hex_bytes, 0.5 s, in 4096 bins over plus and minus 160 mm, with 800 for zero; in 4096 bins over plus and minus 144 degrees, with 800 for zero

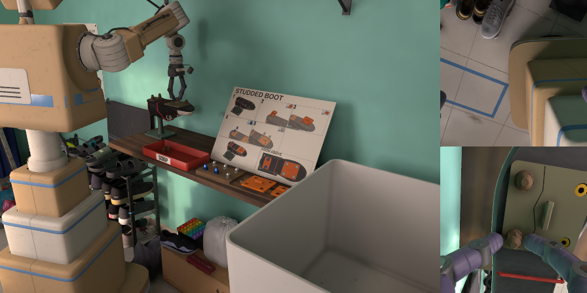R -188 327 1494, -1 100 0, -55 0 -83, 19, tips 0 -18 146, 0 18 147. L -741 543 1419, 0 100 0, 97 0 -25, 126, tips 0 75 146, 0 -74 147. Base. Camera 1269, 0 35 94, 100 0 0

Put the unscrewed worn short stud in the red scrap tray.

801801802806801B6BD8C800800800800800800800800800800800800000800800800800800800800800800
